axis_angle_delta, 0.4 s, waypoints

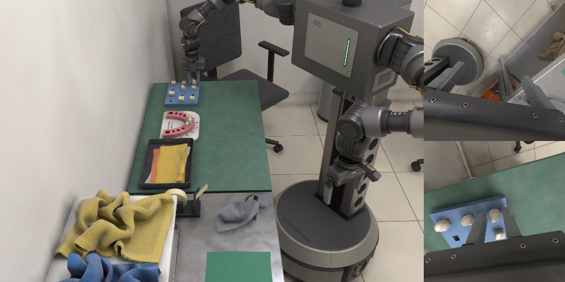R 271 -691 44, 0 0 -100, -79 61 0, 30. L 379 328 149, 0 -1 -100, 99 -14 0, 108. Base. Camera 1190 850 1096, -42 -65 -63, -82 58 -5

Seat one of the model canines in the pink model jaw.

right position: -0.1 0.0 -0.3
left position: 0.0 0.0 0.0
base: 0.0 0.0 0.0
